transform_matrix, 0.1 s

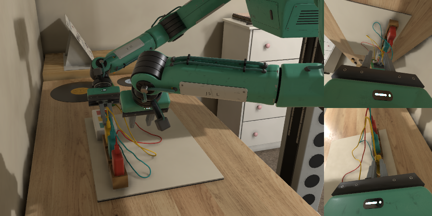R 678 77 115, -10 76 -64, 99 12 0, 11. L 585 313 220, 8 -57 -82, 99 14 0, 34. Base. Camera 639 1071 591, -13 -91 -40, -99 14 0
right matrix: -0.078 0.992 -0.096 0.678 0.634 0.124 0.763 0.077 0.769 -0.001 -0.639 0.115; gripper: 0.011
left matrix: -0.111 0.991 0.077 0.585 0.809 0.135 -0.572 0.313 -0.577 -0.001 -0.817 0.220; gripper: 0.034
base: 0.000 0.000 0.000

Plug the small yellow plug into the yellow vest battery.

right matrix: -0.074 0.993 -0.096 0.677 0.654 0.121 0.747 0.077 0.753 -0.008 -0.658 0.100; gripper: 0.000
left matrix: -0.112 0.991 0.076 0.587 0.809 0.135 -0.572 0.314 -0.577 -0.003 -0.817 0.219
